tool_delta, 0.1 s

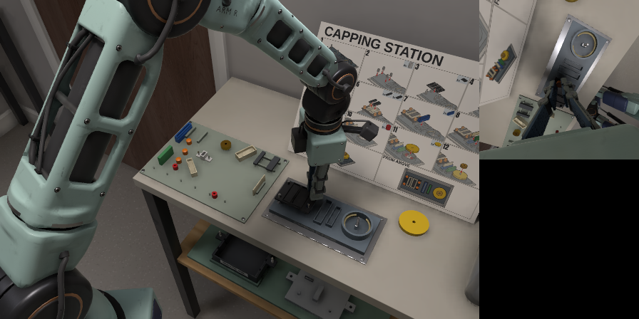R 108 712 559, 0 100 1, 14 1 -99, 12. Base. Camera 775, -5 74 67, 100 6 0

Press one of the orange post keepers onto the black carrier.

R500500503500500500495 B500500500
